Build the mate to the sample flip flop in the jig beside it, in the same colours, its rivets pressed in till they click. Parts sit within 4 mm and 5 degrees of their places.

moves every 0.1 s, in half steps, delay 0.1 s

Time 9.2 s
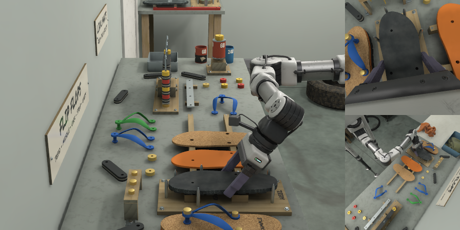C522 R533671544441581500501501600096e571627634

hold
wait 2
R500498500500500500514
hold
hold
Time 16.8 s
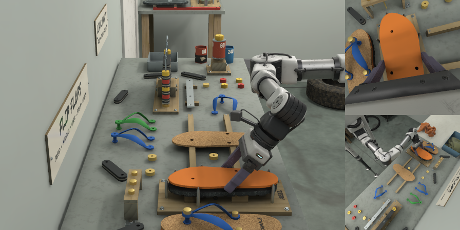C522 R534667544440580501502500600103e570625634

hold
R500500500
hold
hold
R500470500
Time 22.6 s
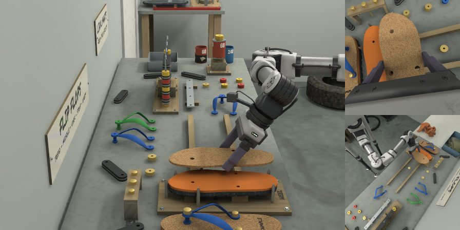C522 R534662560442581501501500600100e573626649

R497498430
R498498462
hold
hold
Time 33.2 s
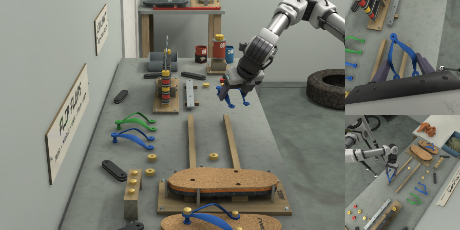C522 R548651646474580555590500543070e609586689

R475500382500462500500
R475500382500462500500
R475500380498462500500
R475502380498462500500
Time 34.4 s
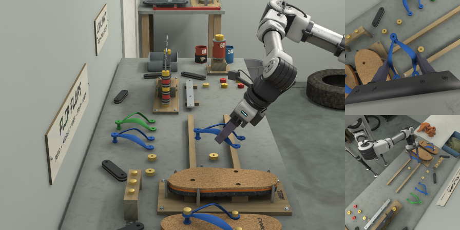C522 R533652573444580520533500594070e580590650

R479504382500462500500
R481508388498464500500
R487524424498474500500
R494538462
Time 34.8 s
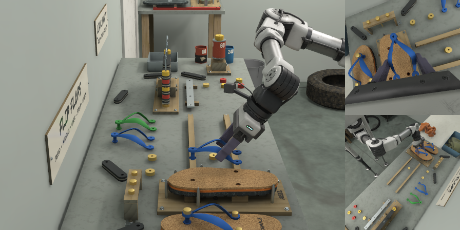C522 R529652550440580505507499600070e575593635

R496532490
hold
hold
hold
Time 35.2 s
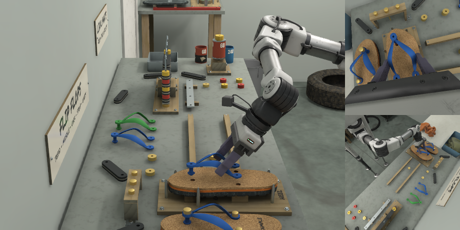C522 R528658544440580501502500600070e573597632

hold
hold
R504508502500498502500
R508514502500498504500
R506514502
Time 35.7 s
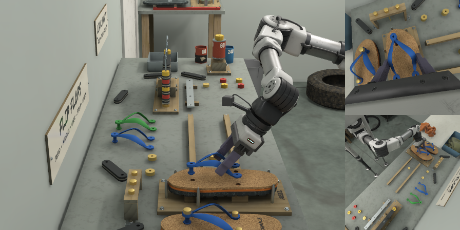C522 R529658545439580501502500600070e573597633

hold
hold
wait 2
R500504498
R500508496
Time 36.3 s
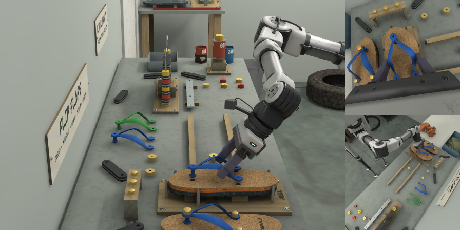C522 R529660545438579501501500600070e573598633

R500510496
R500508498500500500531
hold
hold
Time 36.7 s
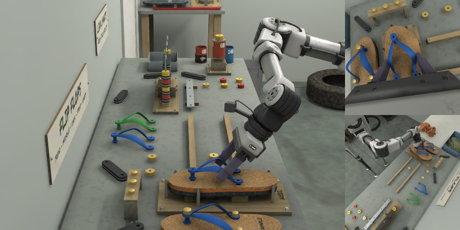C522 R529661544438579501501500600070e573598632

hold
hold
hold
R500496500
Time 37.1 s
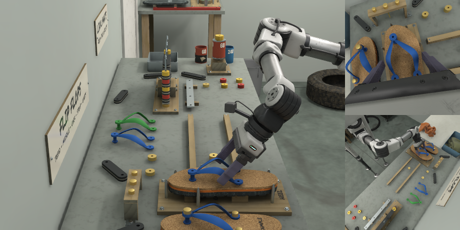C522 R529662544439579501501500600101e573599632

R500480500
R500462500
R500452500
R500456502
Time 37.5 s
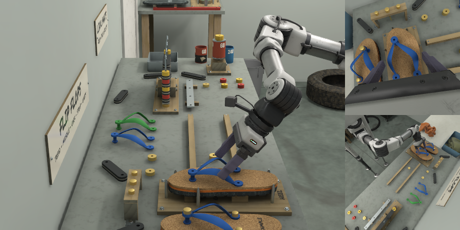C522 R529657544438579501501500600101e573597632

R500472500
hold
hold
hold
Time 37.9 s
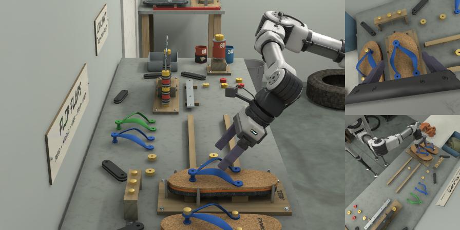C522 R529652544438579501501500600101e574594633

hold
hold
hold
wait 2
R480492500500500500493
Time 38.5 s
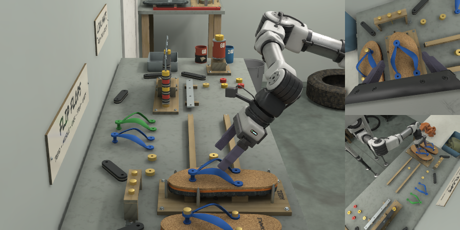C522 R529652544438579501501500600101e574594633

R458488498500500502480
R428494495500500504500
R408508493500500504466
R396514493500500504500
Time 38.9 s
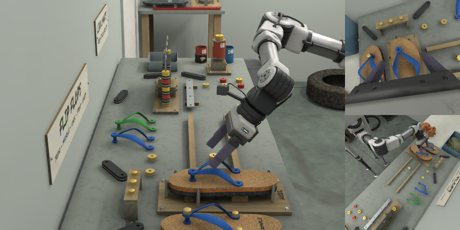C522 R522650544438578501501500600091e574595631

R394514493500500504477
R394512493500500506500
R394512493500498506487
R396512491500498506500
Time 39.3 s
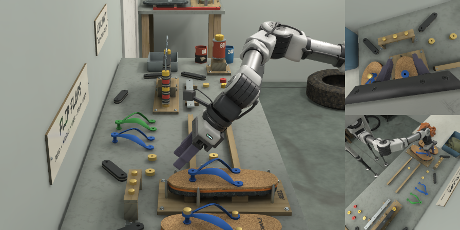C522 R501653542436577501502500600054e572601625

R402512493500500506494
R420512495
R442508497
R468502496500498502500
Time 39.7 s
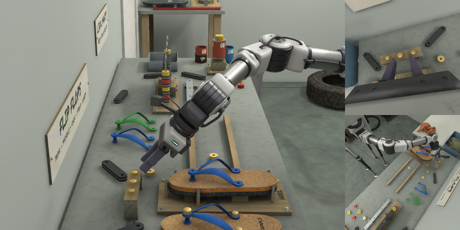C522 R481655541433575501502500600034e571607614

R488500498
hold
hold
hold
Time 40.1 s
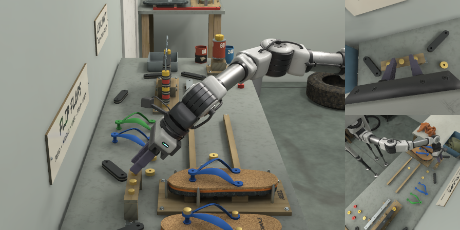C522 R477656540433574501501500600034e571609612

R490516492
R484532486
R486544486
R492538494
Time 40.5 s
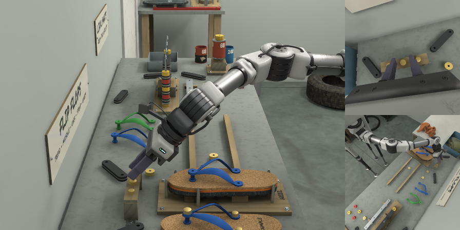C522 R475660538433574500501500600034e571611609

R498524500
hold
R500500500
R500500500500500500466
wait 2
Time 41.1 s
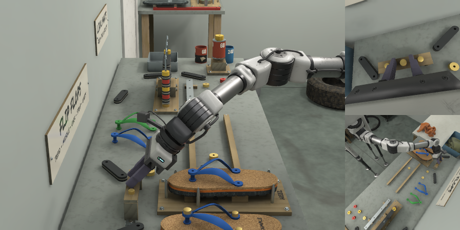C522 R474664538433574500501500600034e571614607

hold
hold
hold
hold
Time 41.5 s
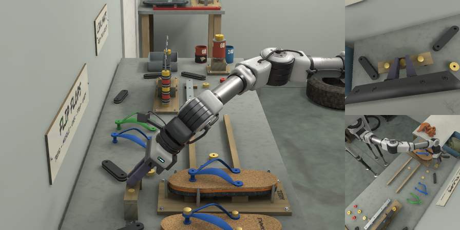C522 R474664538433574500501500600017e571614607

hold
R500476500
R500448500
R502418500
R508408502
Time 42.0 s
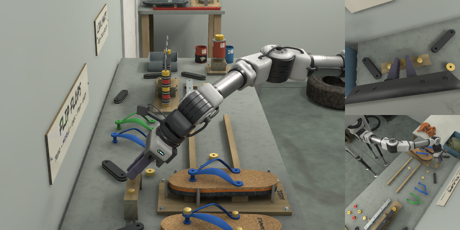C522 R474657538433574500501500600016e571612607

R536420506
R566442511
R588470515500502500500
R598488515
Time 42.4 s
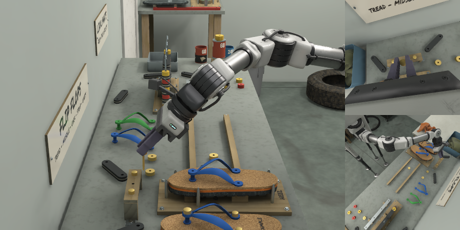C522 R483643540432574500501500600016e572602613

R600500515
R596500515
R578500513
R556502509
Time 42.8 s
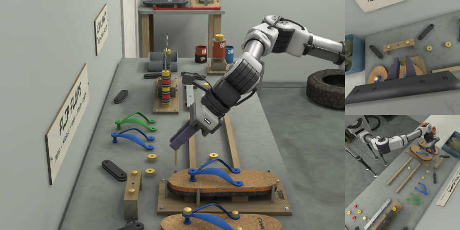C522 R503642543432574501501500600016e573596626

R530504506
R512502502500500500500
R502500500
hold
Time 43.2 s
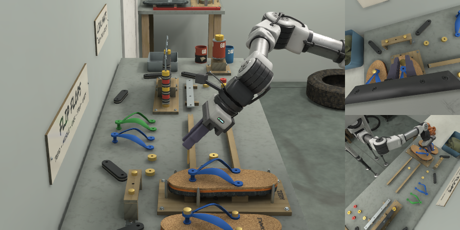C522 R509643544433574501501500600016e574594629

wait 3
R510506490
R518512482
R516518484
R506522492
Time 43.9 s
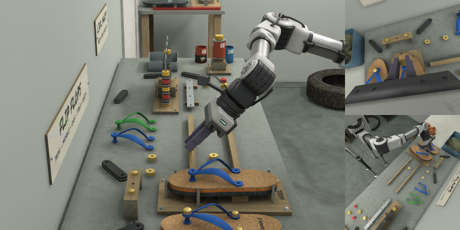C522 R510644542433574501501500600016e574594628

hold
R500506500
hold
hold
hold
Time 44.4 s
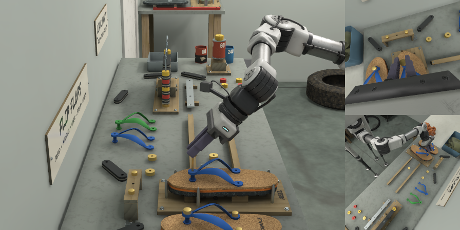C522 R511647541433574501501500600016e573595627

R500516500
R500530500
R500540500
R500536500
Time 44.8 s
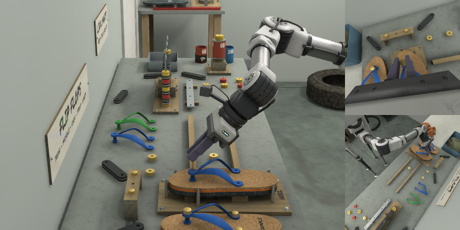C522 R511650541433574501501500600016e573597627

R502532500
R502524500
R500514500
hold
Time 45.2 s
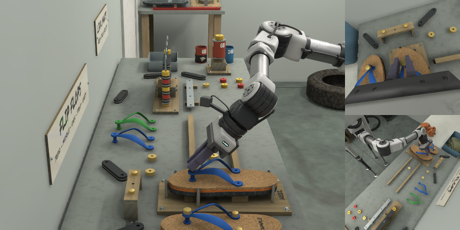C522 R511656541433574501501500600016e572600627

hold
hold
R500500500500500500510
hold
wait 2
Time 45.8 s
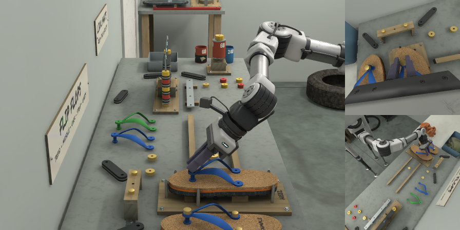C522 R511657541433574501501500600023e572600627

R500494500
R502482500
R502478500500500500474
hold
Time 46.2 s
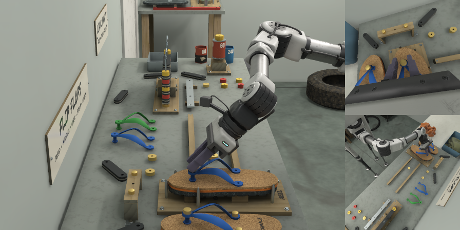C522 R511655541433574501501500600026e572600627

hold
hold
hold
hold
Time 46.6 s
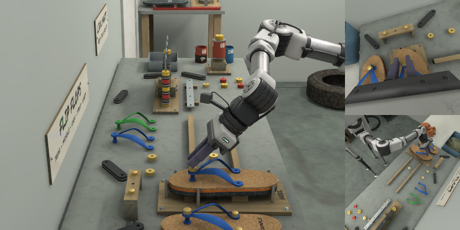C522 R511654541433574501501500600011e572599627

hold
hold
R500504500
R500512500
R500514500
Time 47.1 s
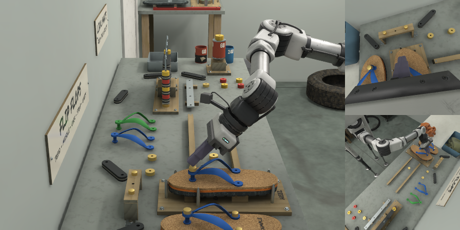C522 R511654541433574501501500600000e572599627

hold
hold
R500518500
R500526500
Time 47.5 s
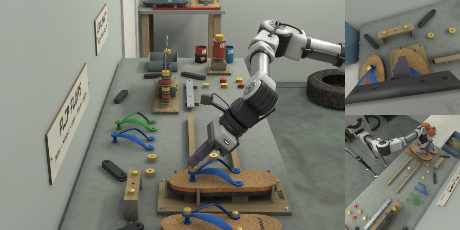C522 R511655541432573501501500600000e572599627

R502534502
R500540500
hold
hold
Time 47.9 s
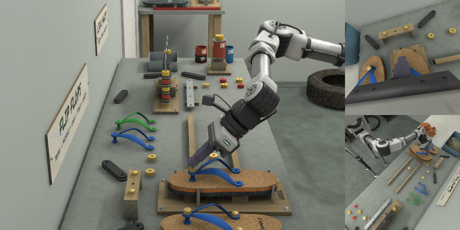C522 R511655541430572501501500600000e572600627

R498512500
R488488496502500492511
R452484482
R414490467500500498521
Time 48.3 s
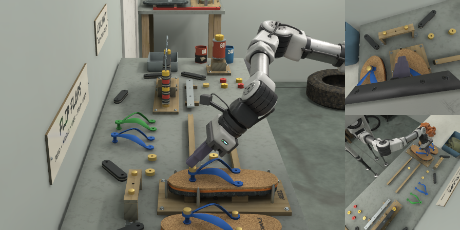C522 R510654541432573501501499600000e572599627

R394506459
R390514457500500500522
R392514459
R400514461498498500503
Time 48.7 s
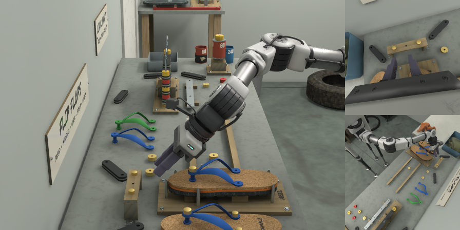C522 R489654533433574502502499600031e572605613

R426524471
R454534482500500502500
R478542492
R492540496
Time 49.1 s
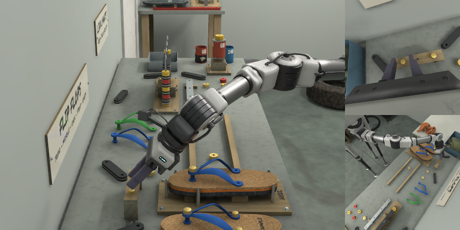C522 R475659527433574501501500600034e574613595

R498528500
R500510500
hold
R500500500500500500466
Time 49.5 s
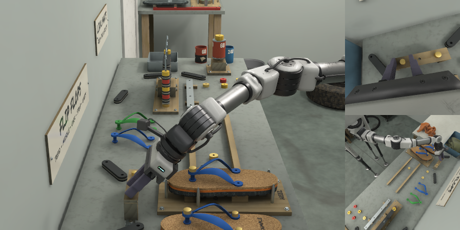C522 R475664527432574501501500600034e574616594

hold
hold
hold
hold
hold
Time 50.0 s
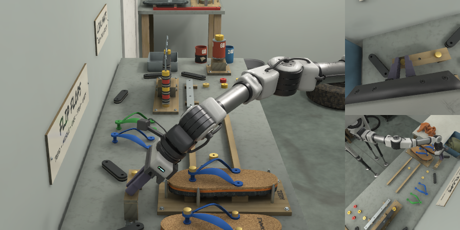C522 R475664527432574501501500600013e574616594

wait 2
R500474500
R502446500
R514416502
R530412506
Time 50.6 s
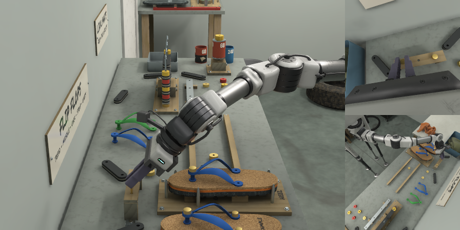C522 R475657527432574501501500600013e574614594

R560434513
R588466519
R604490523
R608496523e501456576
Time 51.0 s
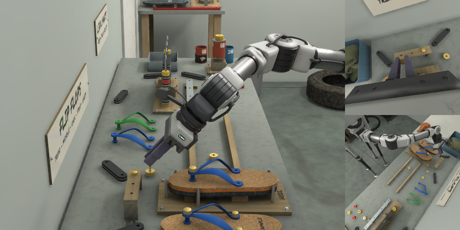C522 R489646530432573501501500600013e573604606

R608500523
R608500523
R608500521
R608500521498502500500
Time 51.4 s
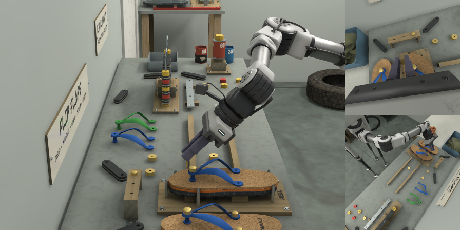C522 R510645535432573501501500600013e573596620

R608506517
R602512513e500500522
R584516507e494520512
R558518503e492526504
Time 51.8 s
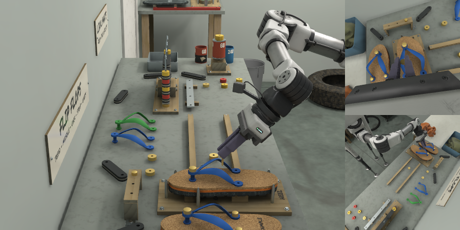C522 R532647539432573501502500600013e575592627

R532512498
R514506496
hold
hold
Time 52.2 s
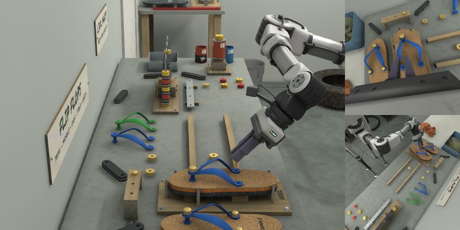C522 R538649539432573501502500600013e574595627

hold
R500500500
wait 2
R504514492
R510528484
R510534484
R506530492
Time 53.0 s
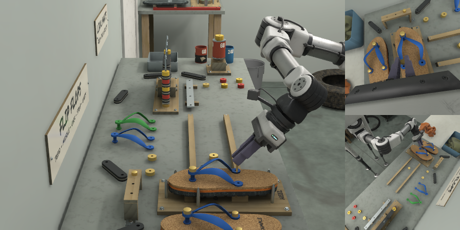C522 R538651537432574501502500600013e573597626

R502526498
R500524500
R500516500
hold
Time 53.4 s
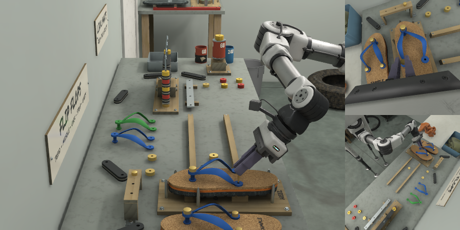C522 R539657536432574501502500600013e572599624

hold
hold
R500510500
R500520500
R500524500
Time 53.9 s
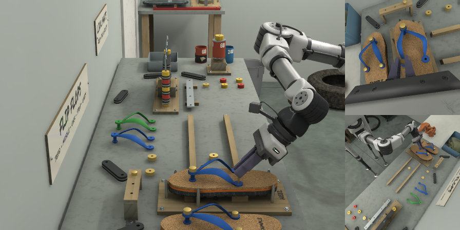C522 R539658536432574501502500600013e572600624

R500520500
R500512500
hold
hold
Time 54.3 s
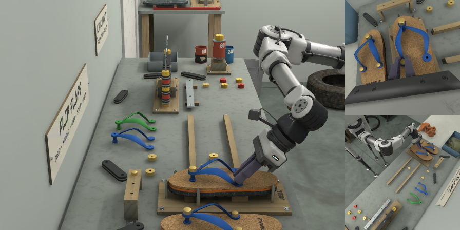C522 R539662536432574501502500600013e572602624

hold
R500500500500500500510
hold
hold
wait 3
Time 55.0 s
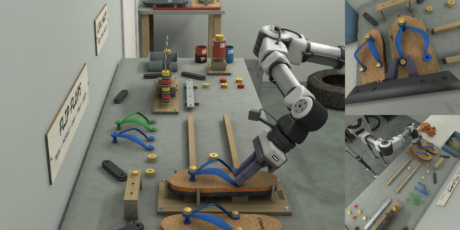C522 R539662536432574501502500600023e572602624

R500494500
R498482500
R498478500500500500477
hold
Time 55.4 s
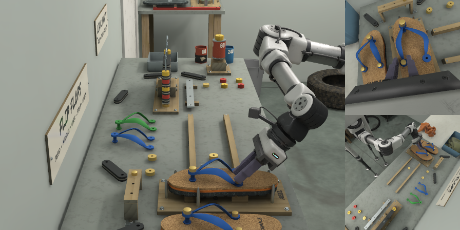C522 R539660536432574501502500600023e572602624

hold
hold
hold
R500500500
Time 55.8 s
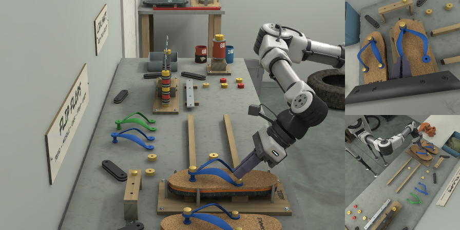C522 R539659536432574501502500600000e572601624

R500504500
R500512500
R500514500
hold
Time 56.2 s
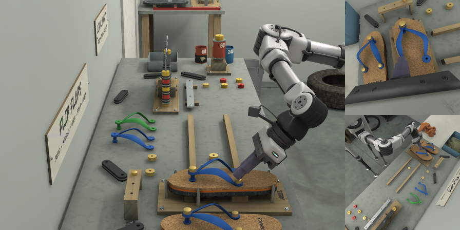C522 R539660536432573501502501600000e572601624

hold
R500518500
R500526500
R500534500
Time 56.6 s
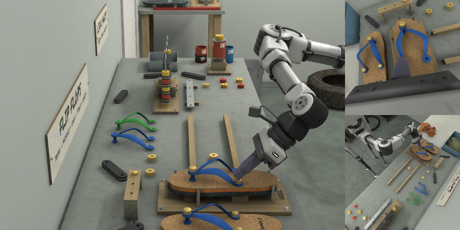C522 R539660536431573501502501600000e572601624

R500538500
R500540500
hold
hold
